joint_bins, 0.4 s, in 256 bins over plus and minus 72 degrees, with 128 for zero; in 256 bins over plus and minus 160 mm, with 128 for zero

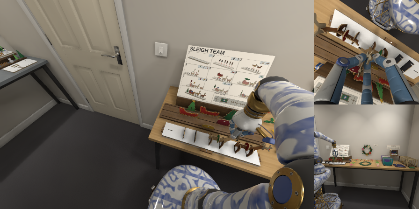R joints 37 -10 21 121 -1 67 -103, 346 -86 142, -1 -8 -100, 4 100 -8, 1, tips 0 -9 147, 6 5 146, -6 5 146. Torso joints 402. Base. Head 16 48. Camera 16 173 605, 65 19 -74, 28 -96 0

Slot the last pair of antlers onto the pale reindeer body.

128 129 128 131 128 125 129 0 128 128 128 128 128 128 128 128 128 128 128 128 128 128 128
